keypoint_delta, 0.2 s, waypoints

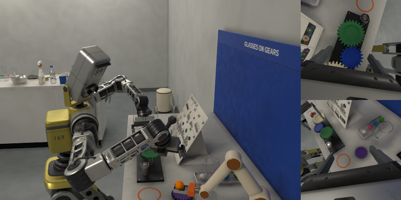R 65 535 958, 23 75 62, 94 0 -35, 110. L -36 648 1307, 9 87 -49, -98 0 -18, 110. Base. Camera 769, -1 31 95, 100 2 0

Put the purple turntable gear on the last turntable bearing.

R519536525499520479494520466 L485494548498499501498501501 B500500500
